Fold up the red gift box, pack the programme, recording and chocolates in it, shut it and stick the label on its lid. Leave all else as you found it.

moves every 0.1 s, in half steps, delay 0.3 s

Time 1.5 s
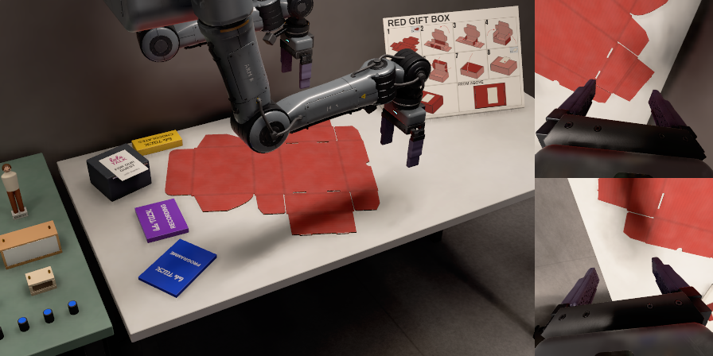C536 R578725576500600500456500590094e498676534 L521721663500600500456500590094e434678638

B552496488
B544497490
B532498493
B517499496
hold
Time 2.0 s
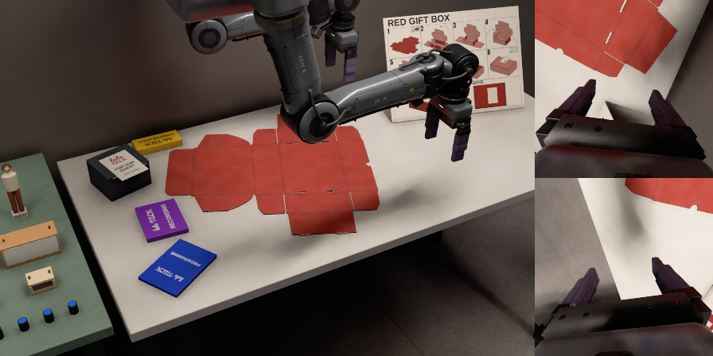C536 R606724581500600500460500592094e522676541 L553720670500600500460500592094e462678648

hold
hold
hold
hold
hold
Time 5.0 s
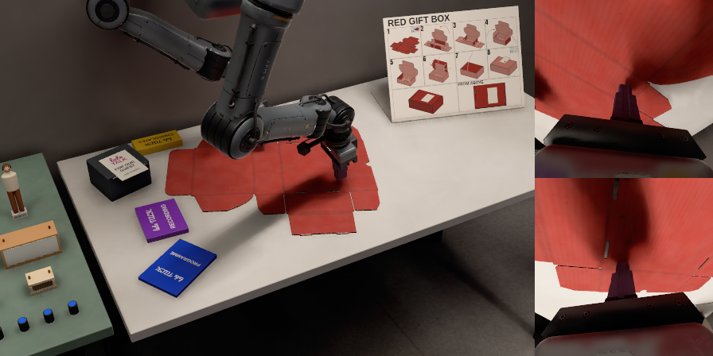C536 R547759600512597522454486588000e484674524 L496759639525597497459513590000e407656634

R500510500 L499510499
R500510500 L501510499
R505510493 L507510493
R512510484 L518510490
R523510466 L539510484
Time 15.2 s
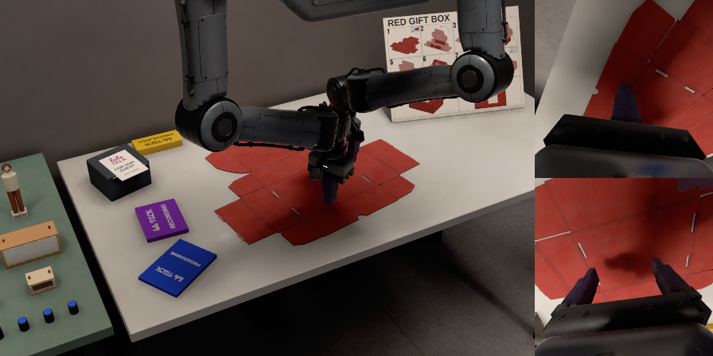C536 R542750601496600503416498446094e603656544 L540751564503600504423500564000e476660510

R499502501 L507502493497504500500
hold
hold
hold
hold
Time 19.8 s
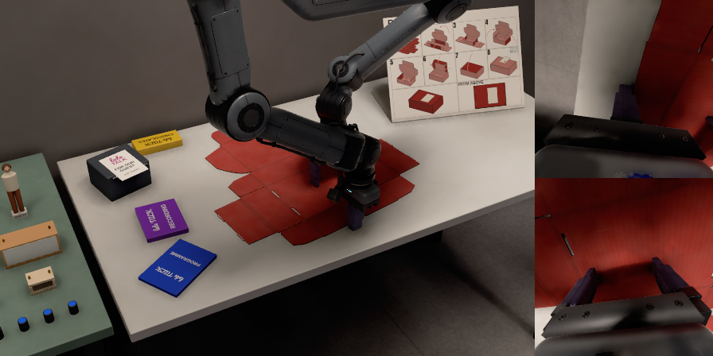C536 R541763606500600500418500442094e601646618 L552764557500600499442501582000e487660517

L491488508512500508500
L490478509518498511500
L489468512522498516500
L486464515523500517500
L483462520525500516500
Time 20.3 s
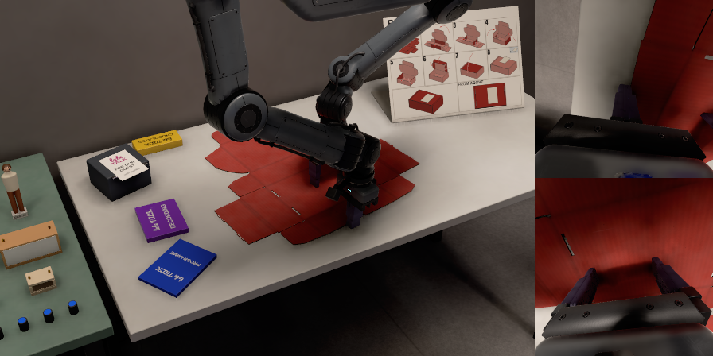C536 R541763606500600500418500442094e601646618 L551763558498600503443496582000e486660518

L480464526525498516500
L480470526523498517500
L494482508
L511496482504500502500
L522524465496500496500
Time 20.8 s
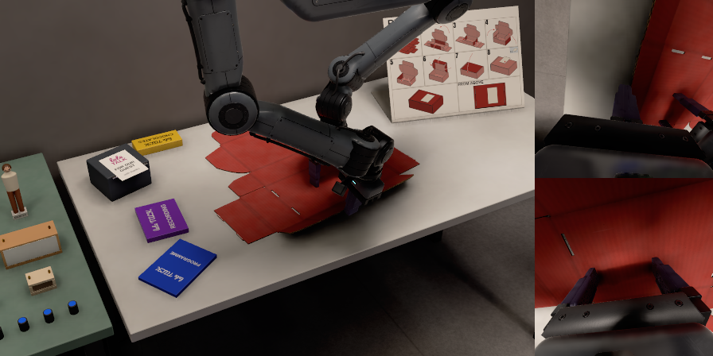C536 R541763606500600501418500443094e601646618 L548753561484596523445472578000e484661526

L525550459492500494500
L511552477492500494500
L497538497
L486520515501500501500
L483504523508500506500
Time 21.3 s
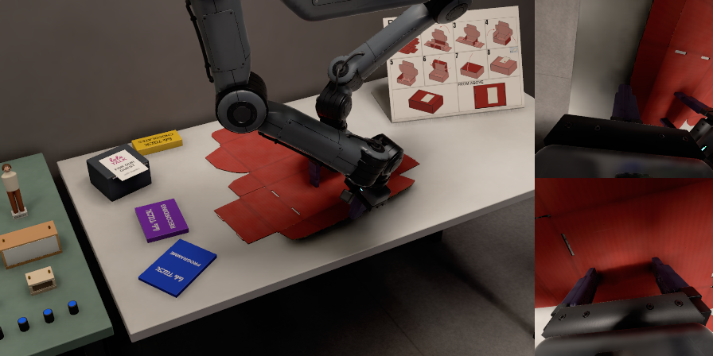C536 R541763606500600500418500443094e601646618 L552757557482595525445469577000e490660525

L483488520515502508500
L484478515519502507500
L479472521522504504500
L474470525524506500500
L467472529517508493500
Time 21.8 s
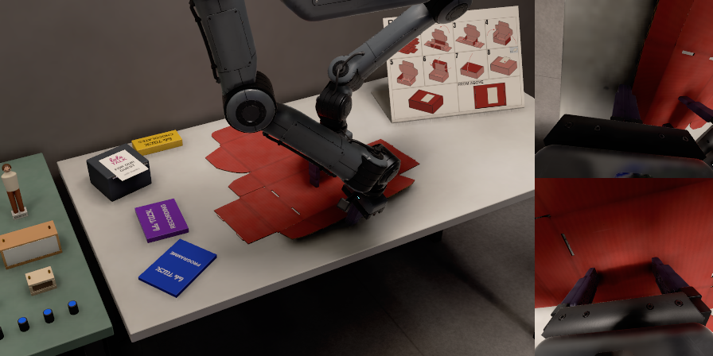C536 R541763606500600500418500443094e601646618 L550761560480594529446465577000e492660526

L463474530511508485500
L457480533501506480500
L458486531493506477500
L460492533492506475500
L458500537491504478500
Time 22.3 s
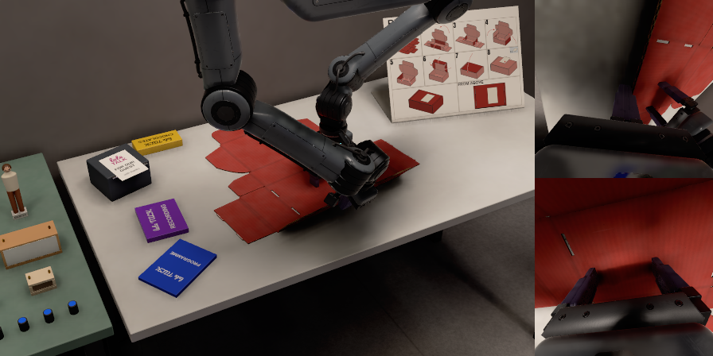C536 R541763606500600500418500443094e601646618 L545753566488588545449455573000e480661530

L460506536490502482500
L464508529488500487500
L469512522489498491500
L473514521492498494500
L478514514495500497500
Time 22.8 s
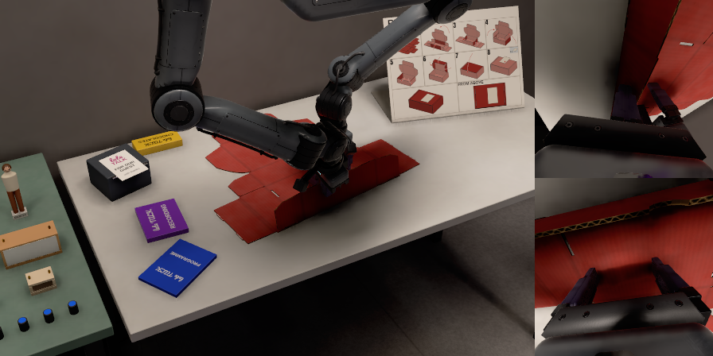C536 R541763606500600500418500443094e601646618 L536751575510592538445473579000e457659526

L482510510497500500500
hold
L487506503500498503500
hold
hold
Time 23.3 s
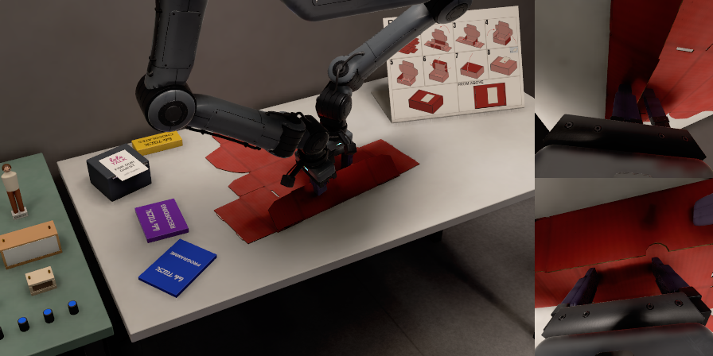C536 R541763606500600500418500443094e601646618 L532754580517593531443483581000e454658524

hold
hold
hold
L490492482501486504500e495500497
L488480460502474506500e497500484
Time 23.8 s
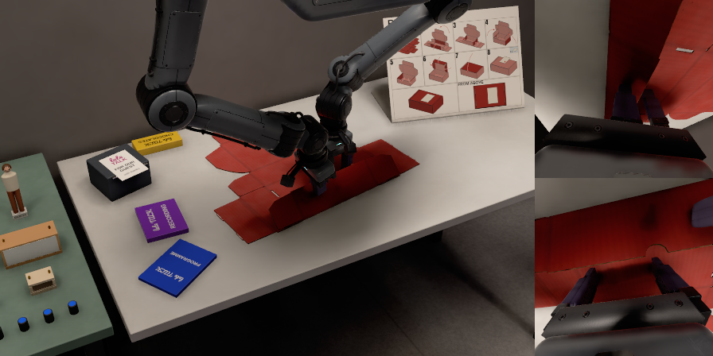C536 R541763606500600500418500443094e601646618 L532754580517594531443483581000e454658524

L487488431502470506500e505500472
L485502414505468506500
L475520405505468506500
L466534407505468503500
L450534422504468502500
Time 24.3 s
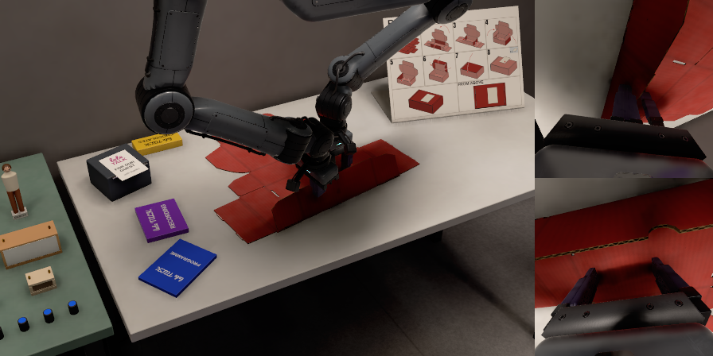C536 R541763606500600500418500443094e602646618 L531751572510593535432481571000e454658521

L438526442503468500500
L435510475502468496500
L442496506499468490500e457484487
L450488537494472484500
L463484554488478481500
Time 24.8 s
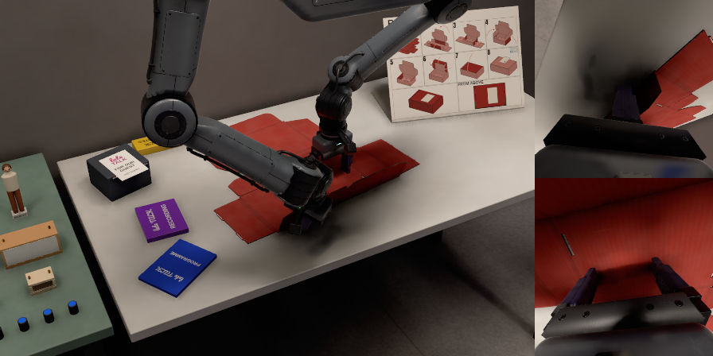C536 R541763606500600500418500443094e602646618 L520758551496592540414476546000e457657509

L480484565486478478500
L497486569483478478500
L520488568481478479500
L544490562481478479500
L565496547481478479500e557524513
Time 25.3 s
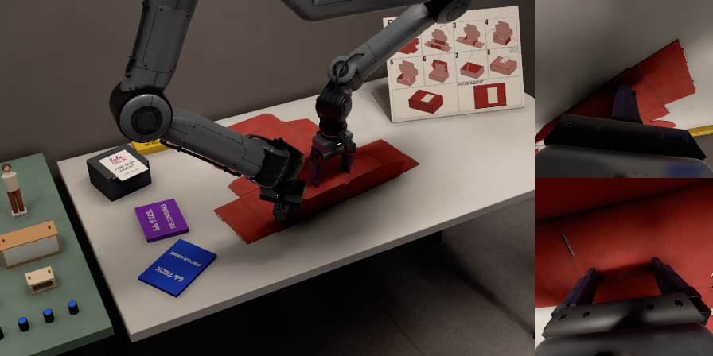C536 R541763606500600500418500443094e602646618 L508755561501595532403493523000e445653507

L576502529483478481500
L572506506485478484500
L562508488488476487500
L544510483491472490500
L531510483493472493500
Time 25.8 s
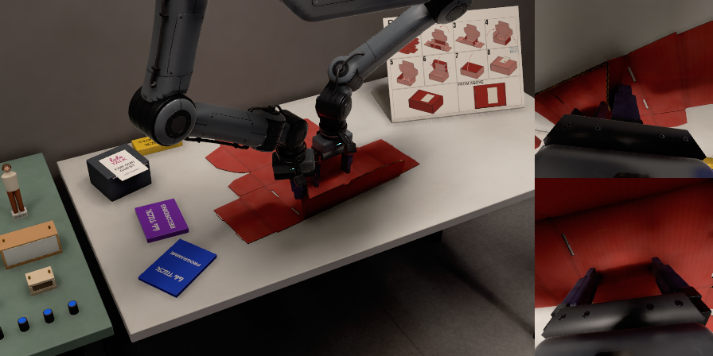C536 R541763606500600500418500443094e602647618 L521754576514597517401514500000e456658510

L513506488497482497500
hold
hold
hold
hold
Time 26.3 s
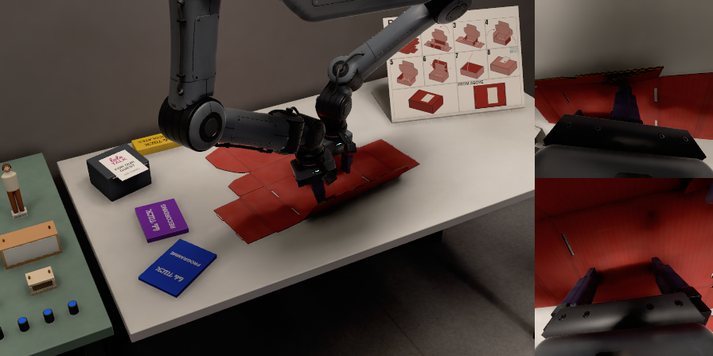C536 R541763606500600500418500443094e602646618 L532756573519597514405522477000e468659507

L500502494
hold
hold
L499502496
hold
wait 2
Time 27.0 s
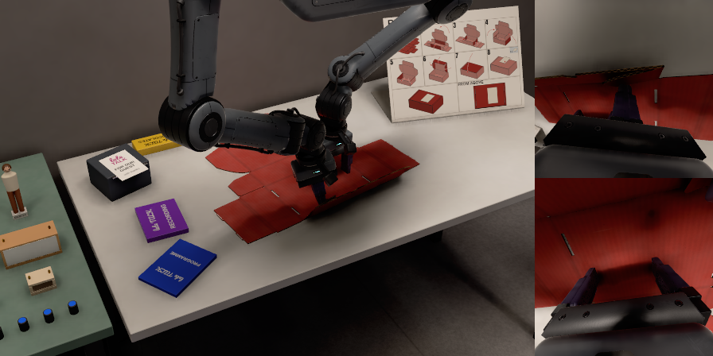C536 R541763606500600500418500443094e602646618 L532756573519597514405522477000e468659507

L469484501494486500500
L440468502490472501500
L428472491488468505500
L433486479488470508500
L435502459488470511500
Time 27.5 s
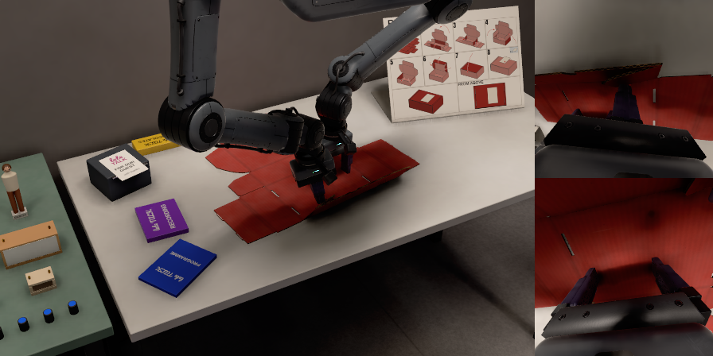C536 R541763606500600500418500443094e601647618 L530755574519597513407522472000e467658505

L438514454490474509540e482486471
L437516495494486505540e492496494
L433514548497496503540e506508522
L435512571499498501540
L435512571499500501540
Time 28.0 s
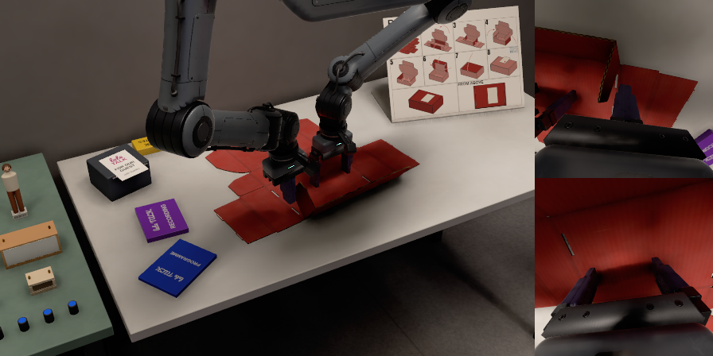C536 R541763606500600500418500443094e602646618 L512752566510599507417512445000e463655495

L435514568499500501540
L435514571499500501531
L433512570
L439512564500500503500
L464518537
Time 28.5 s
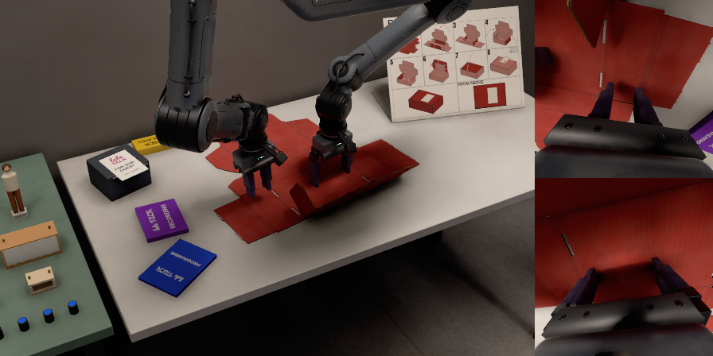C536 R541763606500600500418500443094e602646618 L493756584508600505419509443044e466658505

L488522511
L500520497
L501516499
L506510500
L508506501
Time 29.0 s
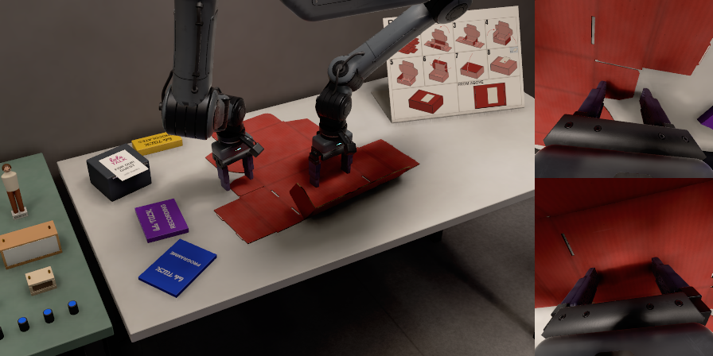C536 R541763606500600500418500443094e602646618 L481760597507600505418508443060e466660518

L512504505
L514502507
L512502505
L507500502
L507494502503500495500
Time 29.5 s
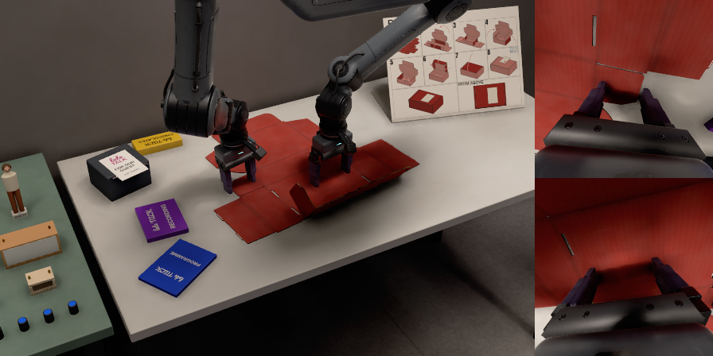C536 R541763606500600500418500443094e602646618 L483763598506600505418508443061e467661520

L507486502506500492500
L510472505508500488500
L514460507510500484500e506498473
L519454510512500484500
L523454514512502484500
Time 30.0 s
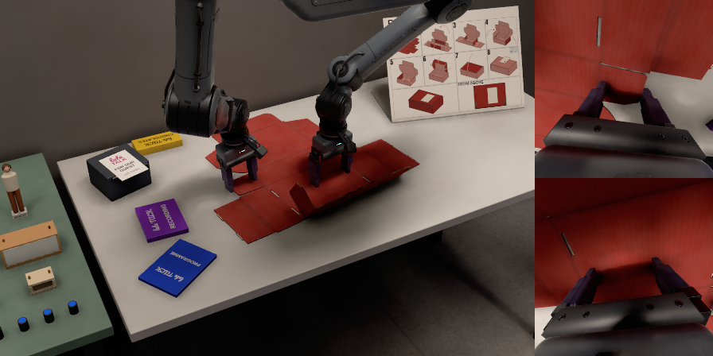C536 R541763606500600500418500443094e602646618 L483762599508600506419510443061e467661519

L527458516511502485500
L527464516511500485500
L507478502509500486500
L481498485509500489500
L463528474508500491500
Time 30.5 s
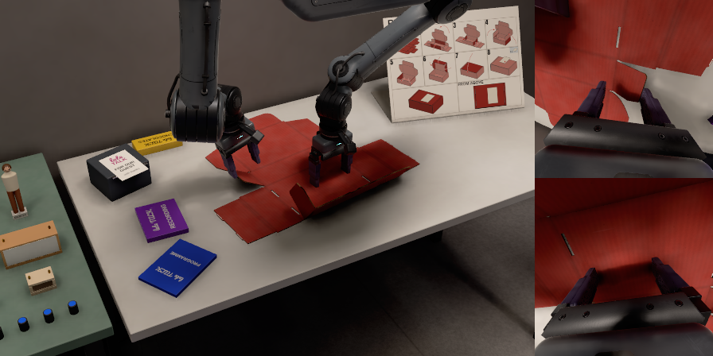C536 R541763606500600500418500443094e602646618 L486750601520597514420524444061e470660513

L466550474506500492500
L493546493503500495500
L522528513502500496500
L534498523495500497500
L537474524486500499463
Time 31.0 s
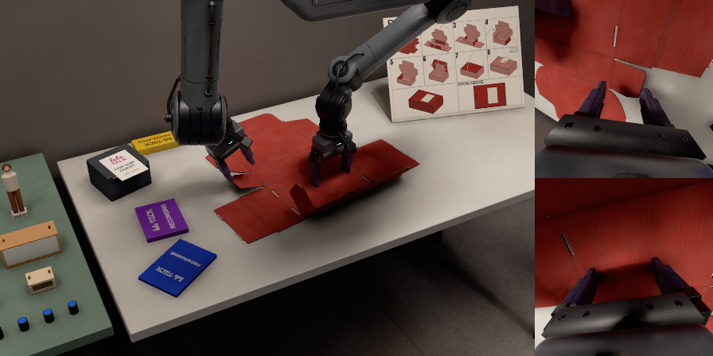C536 R541763606500600500418500443094e602646618 L482753598529593521423536447060e470660510

L545472530478502506500
L546482528471502512500
L538500522469502514500
L529522515468504512500
L503532497468508512500
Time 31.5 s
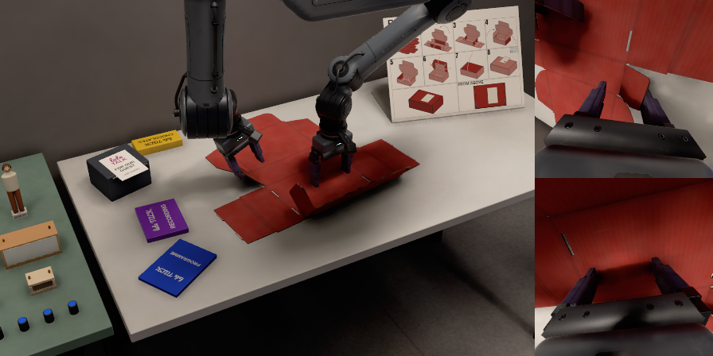C536 R541763606500600500418500443094e602646618 L490752603529595511423530444054e473661519

L484514485471508512500
L485506484483504507500
L495502491494500502500
L498500494
L499500499500500500483
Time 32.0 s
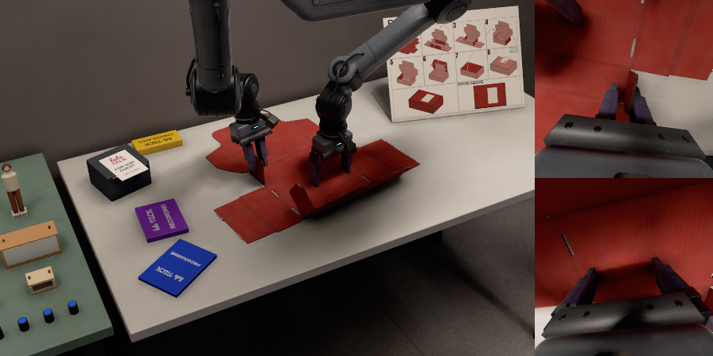C536 R541763606500600500418500443094e602646618 L494755605516597481418502443024e476661538

hold
L500500497
hold
hold
hold
L497500497500500500497
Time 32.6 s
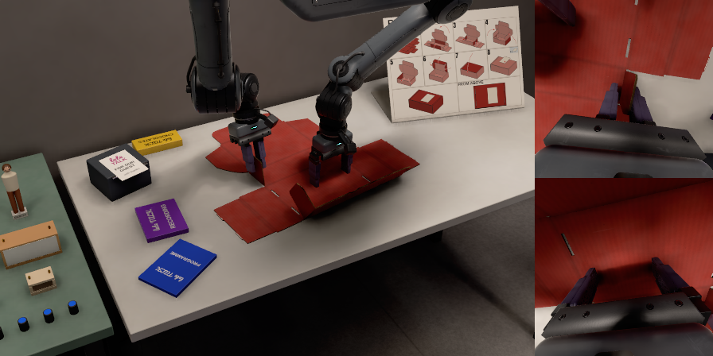C536 R541763606500600500418500443094e602646618 L493755605515597479418500443016e476660539

hold
hold
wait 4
L500496494503500503500
L506490489505500506500
L511486479509500508500
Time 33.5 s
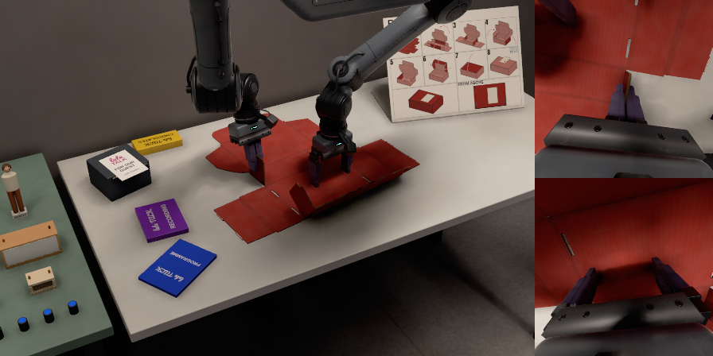C536 R541763606500600500418500443094e602646618 L493755605515597479418501443007e476660539

L517482474512500508500
L520484469514500509500
L526486466515502511500
L531492462515502511500
L535500458516502510500
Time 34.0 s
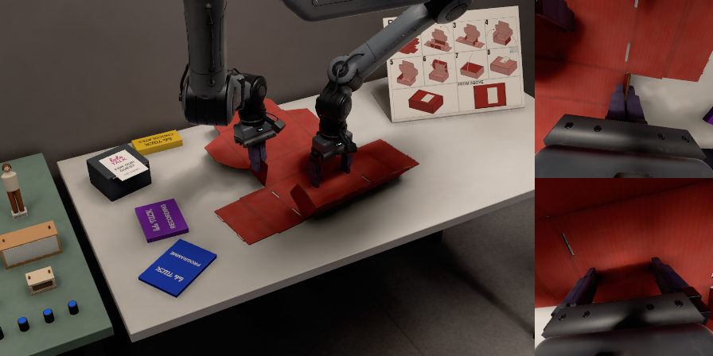C536 R541763605500600500419500442094e601646618 L495753601508599489418500442007e474661530

L535508458515504508500
L534518457514504509504
L532526458512504508500
L528534462511506506500
L520536469508506506500
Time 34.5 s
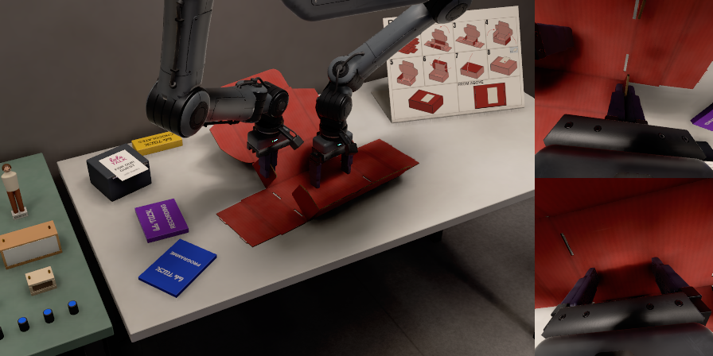C536 R541763605500600500419500441094e602646618 L501751593495600507419500441007e460659520

L511534479507504505500
L505530493
L499534499
L496534504
L492532509
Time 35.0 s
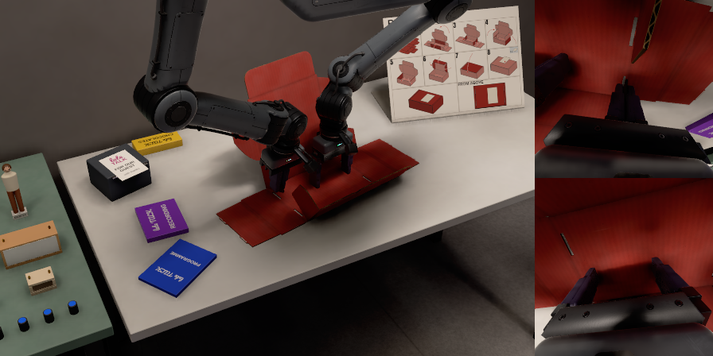C536 R541763605500600500419500441094e601646618 L506756586488598518419501442008e454658524

L491530511e509502516
L492526512500502500500
L489520512
R499500501 L499500501500500500500
hold
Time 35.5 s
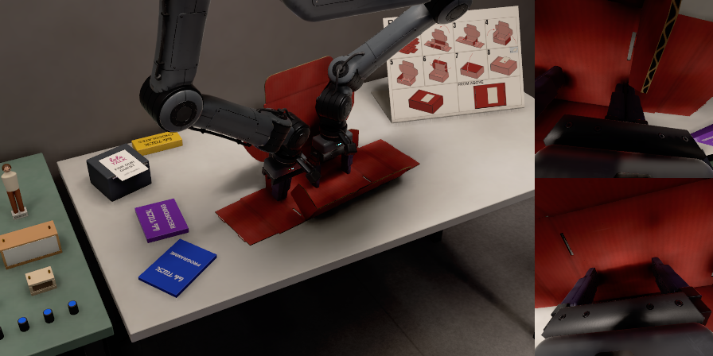C536 R541763605500600500418500443094e601646618 L507762585488598517418500443008e456659525

hold
hold
hold
L500506503501498501500
L500510503
L499512501
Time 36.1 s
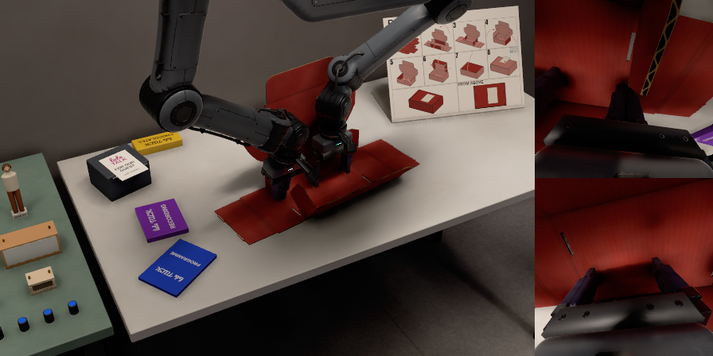C536 R541763606500600500418500442094e602646618 L507762585488598517418500443007e456659526

L499516501
hold
hold
hold
hold
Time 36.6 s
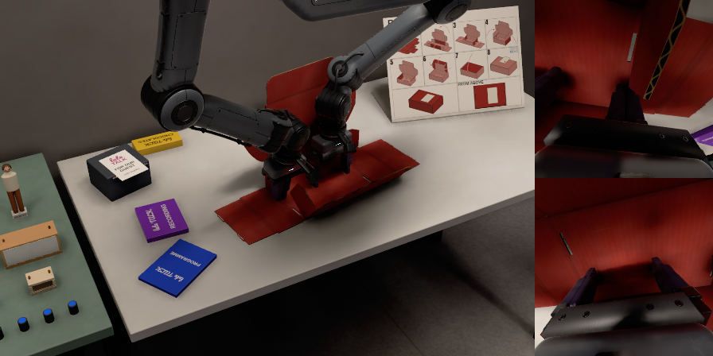C536 R540763605500600500418500442094e601646618 L507762585488598517418500442007e457659526

hold
R504500502
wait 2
R501500501
hold
R509490508498500504460
R524474519492500512460
R546470534486500518460
R558482545483500520500
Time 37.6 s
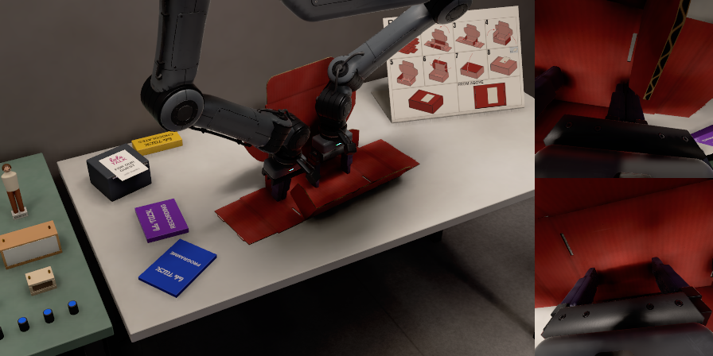C536 R541763605499600500418499442094e602646618 L507762585488598517418500442007e457659526

R563490551484500522500
R566492551486500523460e562460512
R566492551486500523460
R565492552484500522460
R559494555484500522465
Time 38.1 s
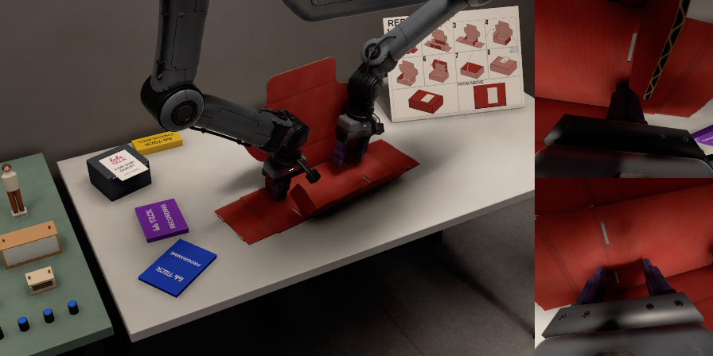C536 R554757616481597487420477444057e620637622 L507762585488598517418500442007e457659526

R546496564484500522500
R531500571484500522500
R516502579486500520500
R492500579488500516500
R456500571491500511500
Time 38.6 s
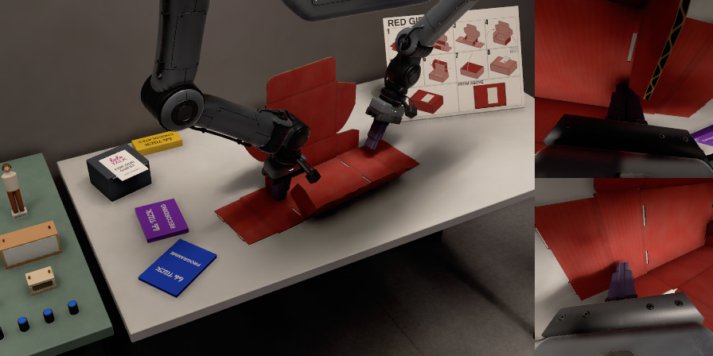C536 R569756632462588473428453449000e629630624 L507762585488598517418500442007e457659526

R435500538495500507500
R438498491498500504500
R472500456500500503500
R512502444504500504500e568494483
R534504438512500505500
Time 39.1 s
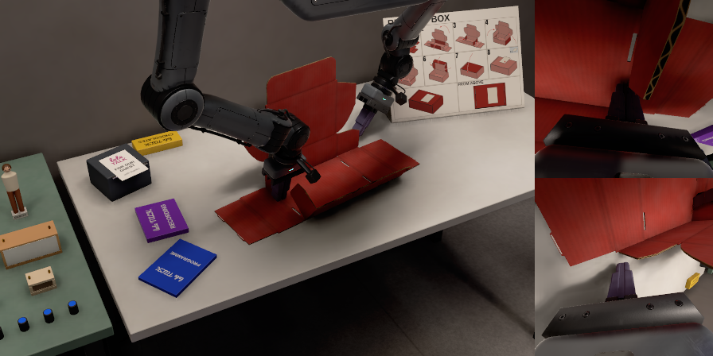C536 R560756647451580465435440454000e607635630 L507762585488598517418500442007e457659526

R527502431522500507500
R505500424531502508500
R481498424534504502500
R462498432533506498500
R452498449530506495500
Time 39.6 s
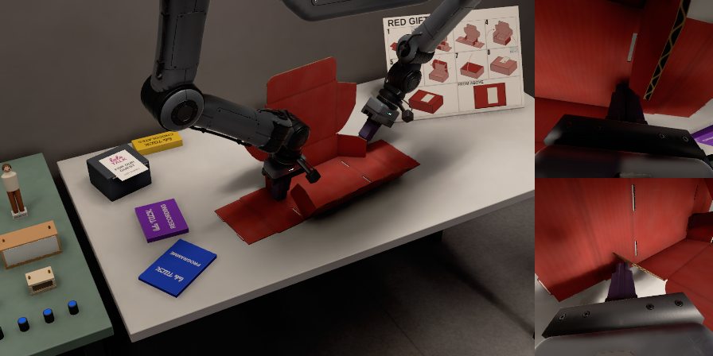C536 R562756631447581475438443446000e625634623 L507762585488598517418500442007e457659526

R448498466527506492500
R440500481523508490500e477526486
R442500495518508490500
R447500507515506492500
R461500513510504494500
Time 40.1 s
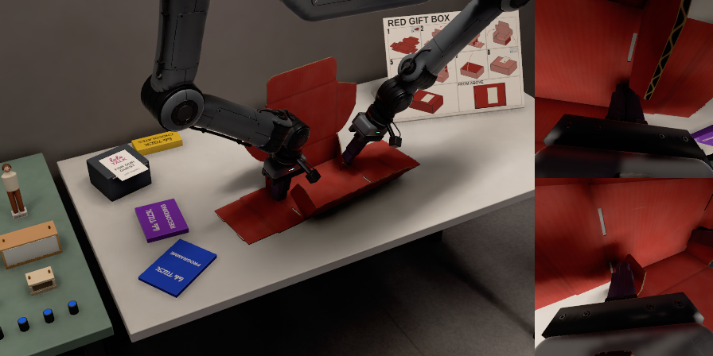C536 R550756616450587502433463436000e634637612 L507762585488598517418500442007e457659526

R477500513506502495500
R488500511
R496500504501500499500
hold
hold
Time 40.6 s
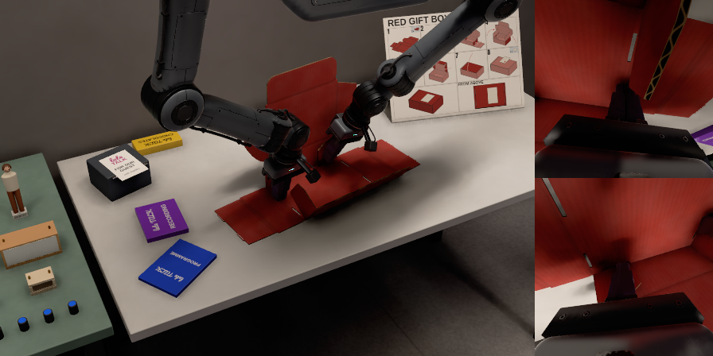C536 R539756618456589513428474436000e627642611 L507762585488598517418500442007e457659526

hold
R536500492496502496500
R569498487492502491500
R581500498492502488500
R571500520492500488500e527472516
R564500542492500491500e517472525
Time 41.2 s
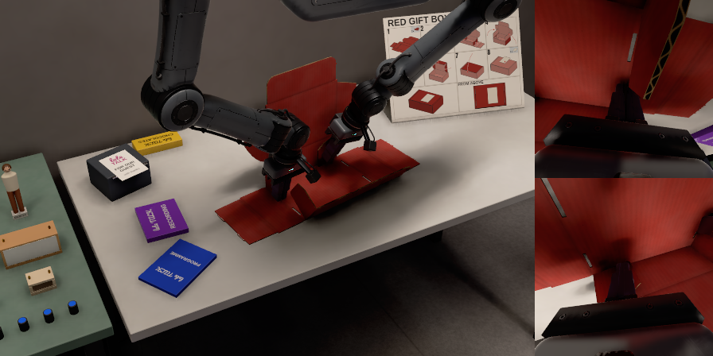C536 R541756617458590512427474436000e628642611 L507762585488598517418500442007e457659526

R560500553495502491500
R568502523
R579502486501500499500
R586502467504500499500
R584502466506500500500
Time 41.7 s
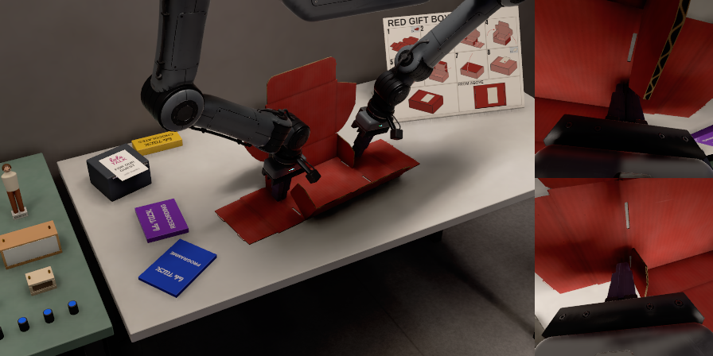C536 R560756624467594507424478439000e635634614 L507762585488598517418500442007e457659526

R579502460505500503500
R578502455505500503500
R572500452505500503500
R566500447507500505500e527484476
R547500435508502503500e519494473
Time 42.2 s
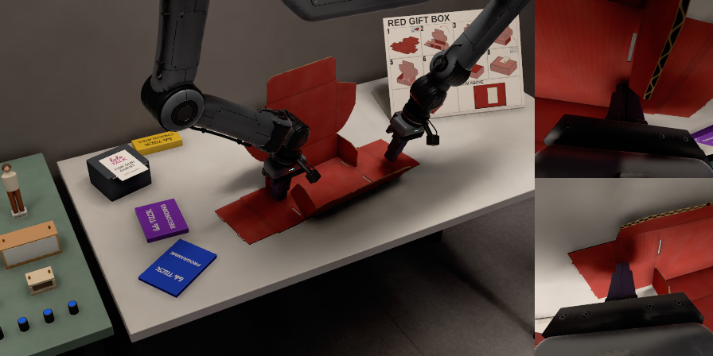C536 R582756616467594510424480438000e648627608 L507762585488598517418500442007e457659526

R523502429510502502500e508510466
R480516432508502501500e486534467
R448528450507502499500e471550473
R445516504
R462498557497500497500
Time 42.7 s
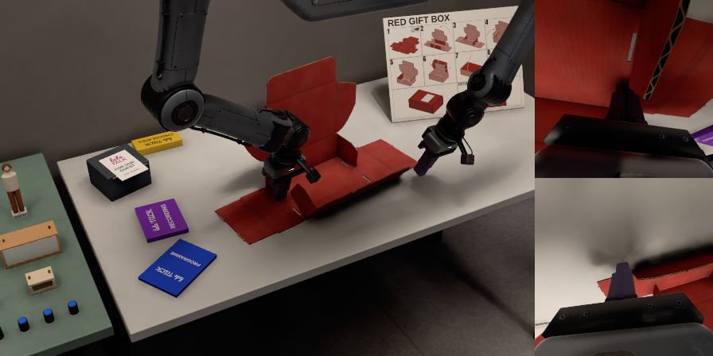C536 R597756600464592516424481438000e654625600 L507762585488598517418500442007e457659526

R469480573490500495500
R464468553485498492500
R451464535481498490500
R433464521481500490500
R426472498481500490500e464514535
